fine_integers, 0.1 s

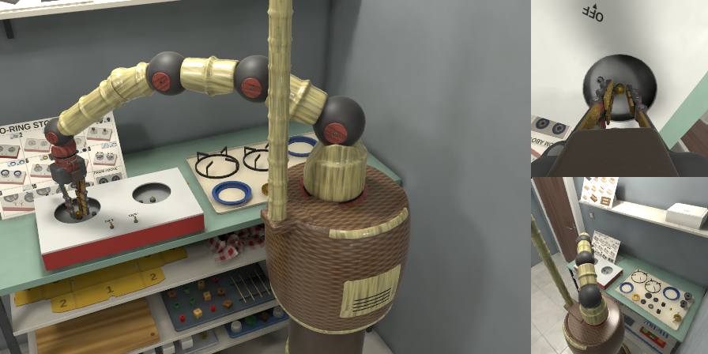R 513 634 79, -1 0 -100, -44 90 0, 26. Base. Camera -943 639 1079, 76 -34 -55, -40 -92 1
51316,63432,7914,7066,-30543,14,2559,0,0,0

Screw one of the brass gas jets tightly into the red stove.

51351,63407,7875,7047,-30546,17,860,-13,-21,-2
